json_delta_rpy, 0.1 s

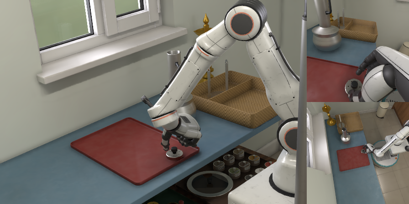R 564 35 65, 47 -6 -88, -11 -99 1, 31, tips 21 30 177, 22 103 178, 9 62 105, -14 57 94, -31 56 84. Camera -629 1104 951, 70 -58 -41, -66 -75 -8

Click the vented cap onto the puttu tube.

{"arm": {"position": {"x": 0.1, "y": -0.3, "z": -1.8}, "grip": 0.21, "thumb": {"thumb_x": 0.1, "thumb_y": 2.4, "thumb_z": 0.0}, "index": {"index_x": 0.0, "index_y": -2.9, "index_z": 0.0}}}
